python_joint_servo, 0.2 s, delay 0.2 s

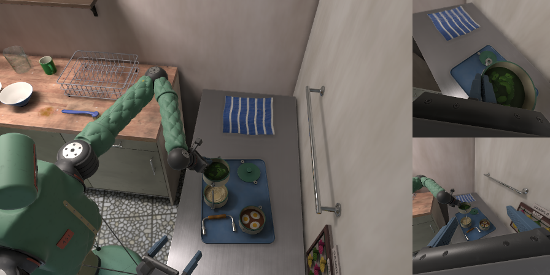R joints 84 55 -55 131 -85 39 -5, 601 -44 546, 32 91 -25, 93 -25 28, 110. L joints 92 79 -90 143 -131 108 108, 562 446 260, 44 55 -71, 78 -63 0, 4. Torso joints 698. Camera 756 -317 1427, -16 60 -78, 97 24 -2
right.servo_j([1.469, 0.966, -0.963, 2.294, -1.480, 0.688, -0.089])
right.gripper.move(0.110)
left.servo_j([1.605, 1.373, -1.568, 2.501, -2.279, 1.893, 1.885])
left.gripper.move(0.004)
torso.move(0.698)

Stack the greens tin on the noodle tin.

left.servo_j([1.547, 1.373, -1.597, 2.501, -2.352, 1.860, 1.917])
left.gripper.move(0.000)
